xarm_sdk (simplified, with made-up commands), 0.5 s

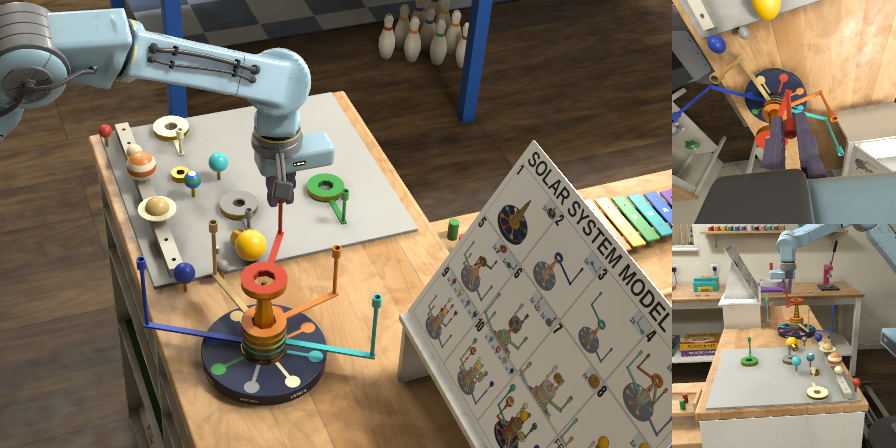R 626 -73 226, 0 0 -100, 100 -2 0, 12. Base. Camera 239 -1226 1236, 29 70 -66, 94 -35 4
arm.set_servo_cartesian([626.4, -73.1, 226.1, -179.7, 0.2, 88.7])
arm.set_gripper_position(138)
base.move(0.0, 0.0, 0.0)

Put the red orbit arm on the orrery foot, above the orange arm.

arm.set_servo_cartesian([627.0, -73.6, 163.2, -179.7, 0.3, 88.7])
arm.set_gripper_position(0)
